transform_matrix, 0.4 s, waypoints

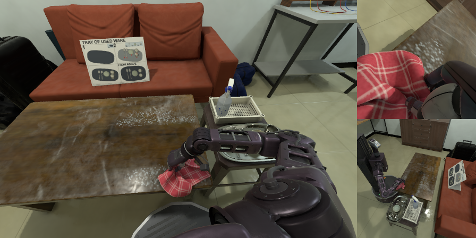R 317 -115 16, -5 -4 -100, 29 95 -6, 0, tips 19 44 99, 17 56 106, 3 42 103, -10 44 102, -24 46 92. Base. Head -24 49. Camera 121 -34 573, 60 -27 -75, -41 -91 0
matrix: -0.955 0.292 -0.053 0.317 0.294 0.955 -0.045 -0.115 0.037 -0.058 -0.998 0.016; gripper: 0.000; thumb: 0.019 0.044 0.099; index: 0.017 0.056 0.106; middle: 0.003 0.042 0.103; ring: -0.010 0.044 0.102; little: -0.024 0.046 0.092
base: 0.000 0.000 0.000
head: -0.420 0.851

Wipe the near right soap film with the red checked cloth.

matrix: -0.955 0.297 0.003 0.344 0.297 0.954 0.046 -0.029 0.011 0.045 -0.999 0.016; thumb: 0.017 0.061 0.089; index: 0.017 0.035 0.098; middle: 0.004 0.038 0.101; ring: -0.010 0.045 0.102; little: -0.023 0.047 0.092
base: 0.000 0.000 0.001
